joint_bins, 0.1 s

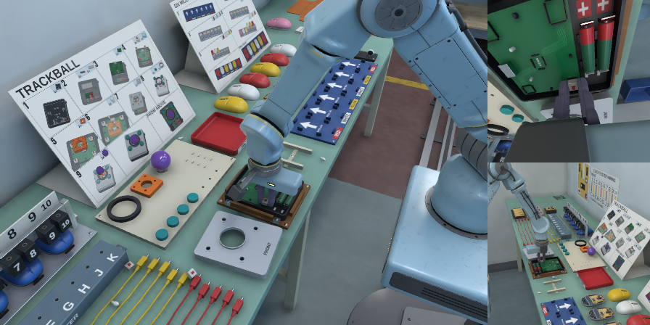R joints -39 39 -22 121 24 30 75, 463 160 35, 0 -1 -100, -100 0 0, 13. Torso joints 499. Camera 218 753 680, 34 -68 -65, -90 -44 0

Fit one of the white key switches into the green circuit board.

128 128 128 128 128 128 128 82 128
